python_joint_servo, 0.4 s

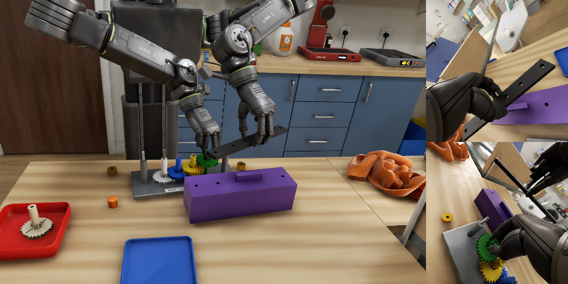R joints 107 13 -117 114 52 -58 95, 467 57 83, 3 1 -100, 92 39 4, 6, tips 12 29 104, 20 48 106, 6 49 105, -9 35 47, -18 35 43. L joints 121 24 -123 99 77 -70 99, 582 113 177, 0 0 -100, -92 -39 0, 23, tips 13 -22 104, 20 -57 105, 5 -57 105, -9 -36 47, -18 -35 43. Torso joints 714. Base. Camera 1121 -181 481, -83 32 -47, 32 94 7
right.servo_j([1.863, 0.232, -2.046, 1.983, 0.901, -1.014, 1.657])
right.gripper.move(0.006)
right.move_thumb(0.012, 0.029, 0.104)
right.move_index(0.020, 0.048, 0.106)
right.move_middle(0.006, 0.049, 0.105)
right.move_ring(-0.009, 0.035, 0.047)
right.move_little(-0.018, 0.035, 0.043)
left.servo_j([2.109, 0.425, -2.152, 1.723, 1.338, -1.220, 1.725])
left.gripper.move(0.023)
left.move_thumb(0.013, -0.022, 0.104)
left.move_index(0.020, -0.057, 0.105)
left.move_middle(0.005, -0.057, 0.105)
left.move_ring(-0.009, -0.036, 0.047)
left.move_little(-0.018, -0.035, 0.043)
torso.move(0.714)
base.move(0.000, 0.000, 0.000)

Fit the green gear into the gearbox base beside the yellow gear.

right.servo_j([1.848, 0.227, -2.059, 1.982, 0.875, -1.011, 1.676])
right.gripper.move(0.011)
right.move_thumb(0.013, 0.027, 0.104)
right.move_index(0.020, 0.050, 0.106)
right.move_middle(0.005, 0.051, 0.105)
right.move_ring(-0.009, 0.034, 0.047)
left.servo_j([2.110, 0.425, -2.151, 1.724, 1.338, -1.221, 1.725])
left.gripper.move(0.008)
left.move_thumb(0.014, -0.040, 0.099)
left.move_index(0.019, -0.048, 0.103)
left.move_middle(0.005, -0.050, 0.102)
